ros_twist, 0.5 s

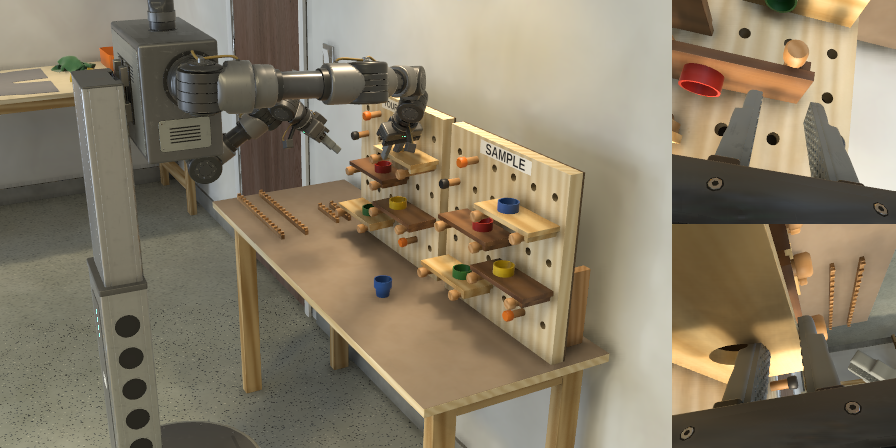R 656 17 347, -1 58 -81, -100 -5 -2, 23. L 562 201 327, 71 4 -70, -6 100 0, 34. Base. Camera -371 -2042 1076, 36 85 -38, 92 -39 -1

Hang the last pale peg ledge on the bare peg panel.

right_twist: {linear: {x: 0.000, y: -0.001, z: -0.018}, angular: {x: 0.00, y: 0.00, z: 0.00}}
right_gripper: {position: 0.000}
left_twist: {linear: {x: 0.000, y: 0.000, z: 0.000}, angular: {x: 0.00, y: 0.00, z: 0.00}}
left_gripper: {position: 0.034}
cmd_vel: {linear: {x: 0.000, y: 0.000}, angular: {z: 0.000}}
